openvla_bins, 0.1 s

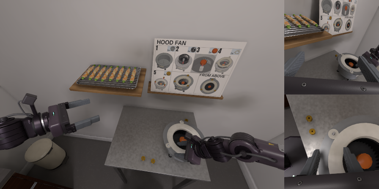R 190 285 573, -43 40 81, 42 -70 58, 48. L -193 56 415, 80 -23 56, 60 45 -67, 110. Base. Head 0 44. Camera 776, 0 -72 -70

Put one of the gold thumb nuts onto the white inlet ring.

115 132 128 131 134 111 101 128 128 128 128 128 128 255 128 128 128 128 128
